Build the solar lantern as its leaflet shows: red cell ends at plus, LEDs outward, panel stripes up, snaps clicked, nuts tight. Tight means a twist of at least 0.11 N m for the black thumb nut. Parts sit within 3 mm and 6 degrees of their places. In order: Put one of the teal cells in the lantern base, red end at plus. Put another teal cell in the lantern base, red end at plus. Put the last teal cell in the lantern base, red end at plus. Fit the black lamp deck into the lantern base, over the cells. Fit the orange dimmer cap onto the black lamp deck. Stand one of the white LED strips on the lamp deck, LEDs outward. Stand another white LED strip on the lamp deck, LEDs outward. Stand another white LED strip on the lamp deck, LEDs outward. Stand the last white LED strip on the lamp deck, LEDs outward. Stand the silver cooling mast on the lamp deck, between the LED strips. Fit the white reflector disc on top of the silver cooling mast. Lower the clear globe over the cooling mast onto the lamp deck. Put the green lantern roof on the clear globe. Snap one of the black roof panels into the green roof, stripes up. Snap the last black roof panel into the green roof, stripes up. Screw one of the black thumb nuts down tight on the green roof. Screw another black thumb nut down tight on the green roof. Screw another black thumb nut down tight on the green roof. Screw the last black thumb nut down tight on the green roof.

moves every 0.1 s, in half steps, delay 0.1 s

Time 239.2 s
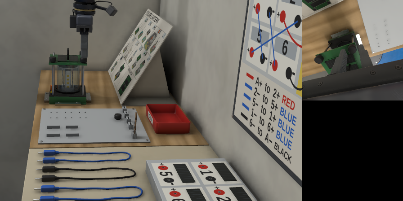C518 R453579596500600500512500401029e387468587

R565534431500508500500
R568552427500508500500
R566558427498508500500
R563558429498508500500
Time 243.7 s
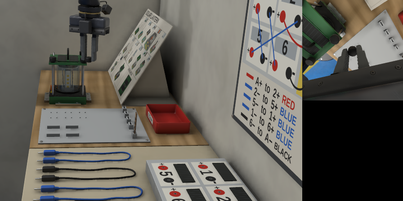C518 R456579588500600500599499486020e389469585

R440444552500402502500
R440444552500402502500
R438444551502402502500
R438448551502402502500
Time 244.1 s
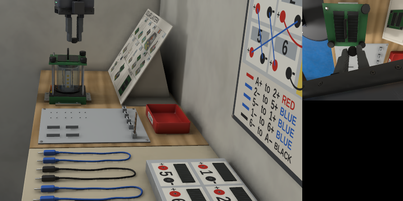C518 R442566600500600499578500563020e369462587

R440458550500404500500
R442484550500404500500
R444512548502410502500
R460548534502436502500
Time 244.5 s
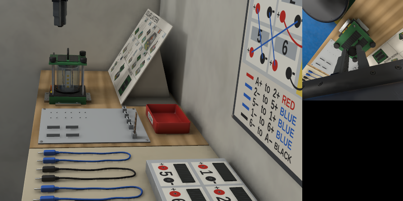C518 R430559610501600499525500597020e360460587

R477572521500462500500
R491570509500482500500
R498550502
R498526498
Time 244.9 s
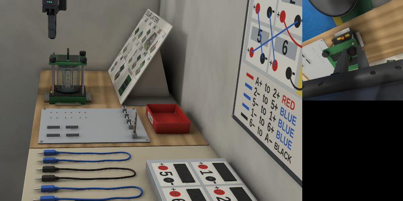C518 R424573616499600499491501600020e365461590

R498508498
hold
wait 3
R502500498
hold
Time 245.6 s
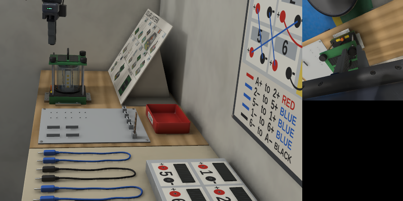C518 R424576615500600500491500600020e366461591

hold
hold
R504520499
R507538497
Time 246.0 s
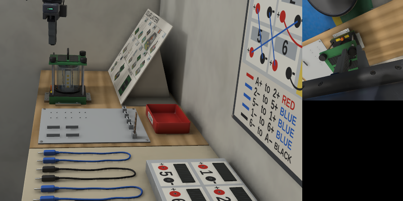C518 R425576615500600500491500600020e366461591

R507538497
R502526498
hold
R500502500
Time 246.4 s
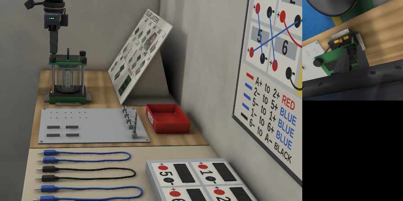C518 R425583615500600500491500600020e372463593

hold
hold
R500500498
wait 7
R500500498500546500504
R500502500500594498500
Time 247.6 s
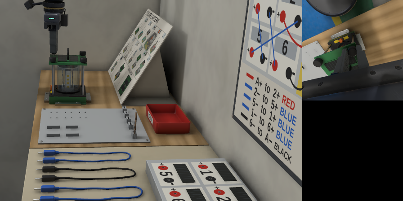C518 R425583615500600500495500600020e372463593

R500502498500614498500
R500502498502616500500
R500502498502616500500
R500502498500616500500
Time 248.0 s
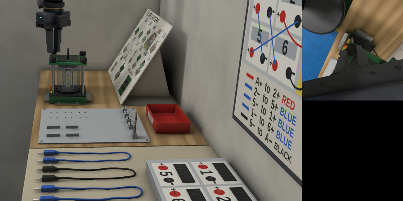C518 R425583615500600500572500570020e372463593

R500502498500616500500
R500502498500618500500
R498502498500616500500
R498502498500614500500
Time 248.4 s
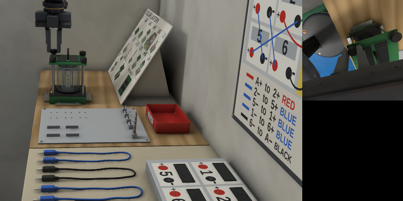C518 R425583615500600500600500491020e372463593

R498500500500616500500
R498502500500618500500
R498502500500614500500
R498502500500616500500
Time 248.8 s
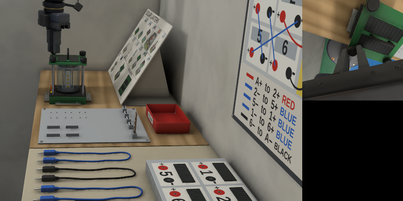C518 R425583615500600500558500418020e372463593

R498502500500616500500
R498502500502614498500
R498502500502616498500
R498500500500618500500
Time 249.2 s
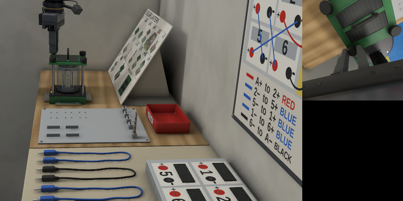C518 R425583615500600500475500403020e372463593

R500500500500616502500
R500502500502616500500
R500502500502616498500
R500502500500614500500
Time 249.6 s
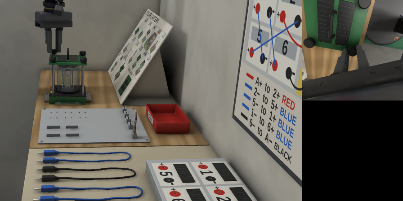C518 R425583615500600500410500456020e372463593

R500502500500614500500
R500500500502616498500
R500500500502616498500
R500502500500608500510
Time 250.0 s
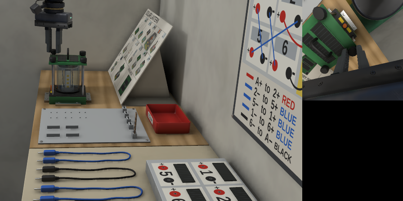C518 R425583615500600500408500540020e372463593

R500500500500570500507
R500500500500522500500
R498500498500458500500
R498500498500408500500
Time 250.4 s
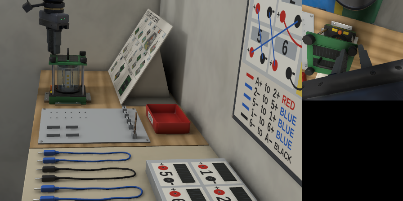C518 R425583615500600500429500570027e372463593

R500500498500388500500
R500498498500384500500
R500498498500382500500
R498500498500382500500
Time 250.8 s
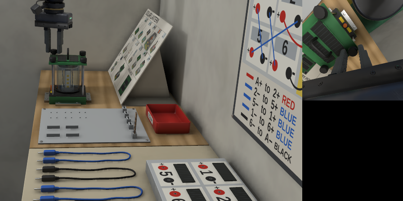C518 R426583615500600500400500495027e372463593

R500500500500384500500
R500500500500384500500
R500500500500382500500
R498500498500382500500
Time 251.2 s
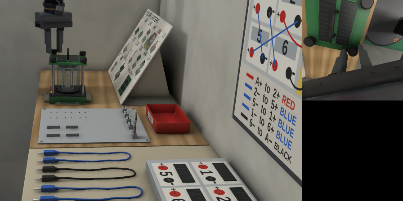C518 R426583615500600500432500427027e372463593

R498498498500384500500
R500498500500384500500
R500500500500384500500
R500500500498382500500
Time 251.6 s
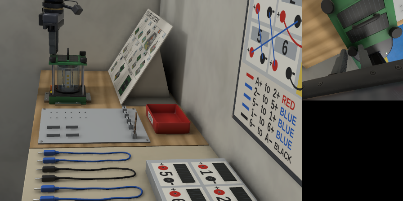C518 R426583615500600500522500403027e372463593

R498500498498382500500
R498498498500382500500
R500498498500382500500
R500500500500382500500
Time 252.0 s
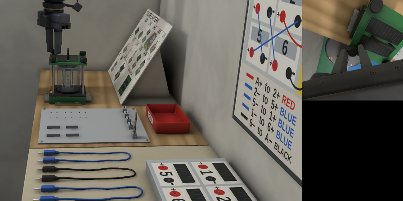C518 R425583615500600500584500446027e372463593

R498500500500384500500
R498500498500382500500
R498498498500382500500
R500498498500384500500
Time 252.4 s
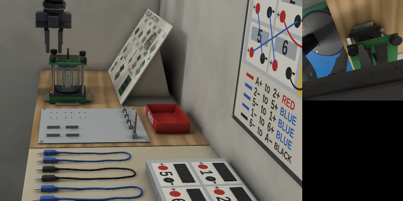C518 R425583615500600500591500540027e372463593

R500500500500384500500
R500500498500392500487
R498500498500426498500
R498498498500478498500
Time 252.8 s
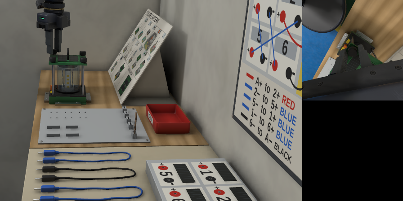C518 R425583615499600500540500592025e372463593

R498500500500540500500
R500500500500590500500
R500500500500612500500
R500500500500618500500
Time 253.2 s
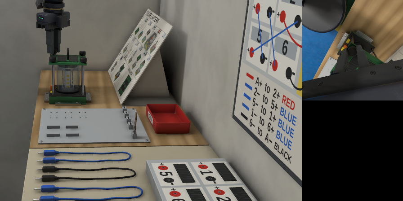C518 R425583615500600500567500575021e372463593

R500500500500618500500
R500500500500616500500
R500500500502618500500
R500500500502618498500
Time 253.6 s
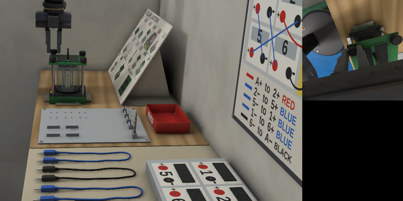C518 R425583615500600500600500496021e372463593

R500500500500616500500
R502500500500616500500
R502500500500618500500
R500500500500618498500
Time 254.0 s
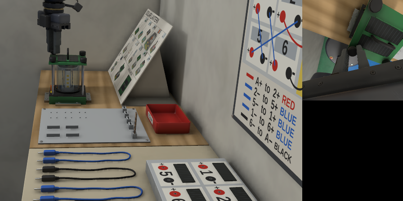C518 R425583615499600500562500421021e372463593

R500500498500618498500
R500500498502616500500
R500500498502616500500
R500500498500618500500
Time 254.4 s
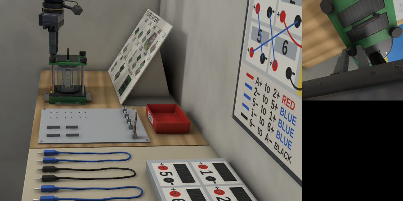C518 R425583615499600500490500401021e372463593

R500500498500618500500
R500500498500618498500
R500500498500616498500
R500500498500618500500
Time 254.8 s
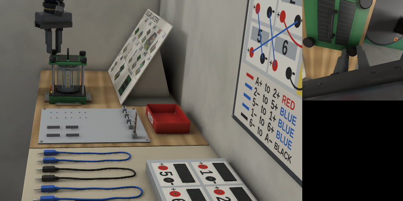C518 R425583615500600500411500455021e372463593

R500500498500616500500
R500500498500616498500
R500500498500616498500
R500500498500610500510
